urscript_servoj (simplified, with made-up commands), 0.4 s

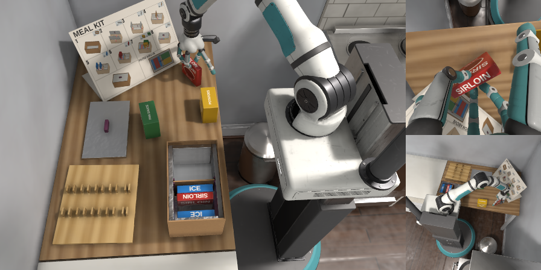R joints 59 55 87 0 38 -90, 370 -505 99, 0 0 -100, 85 53 0, 24, tips 0 -20 146, 107 -35 135, 11 17 146, -11 17 147, -106 -35 135. Torso joints 892. Base. Camera 421 544 1112, -6 -56 -83, -100 6 3
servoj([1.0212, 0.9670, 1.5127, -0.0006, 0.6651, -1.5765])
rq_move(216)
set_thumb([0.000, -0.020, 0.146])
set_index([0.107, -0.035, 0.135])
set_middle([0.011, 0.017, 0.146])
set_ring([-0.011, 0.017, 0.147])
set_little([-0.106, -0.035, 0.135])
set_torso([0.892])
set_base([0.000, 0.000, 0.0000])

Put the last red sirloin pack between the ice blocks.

servoj([1.0129, 0.8026, 1.5949, -0.0013, 0.7462, -1.5853])
rq_move(241)
set_thumb([0.000, -0.008, 0.140])
set_index([0.097, -0.032, 0.141])
set_middle([0.008, 0.007, 0.141])
set_ring([-0.007, 0.006, 0.141])
set_little([-0.097, -0.032, 0.142])
set_base([0.000, 0.000, -0.0001])
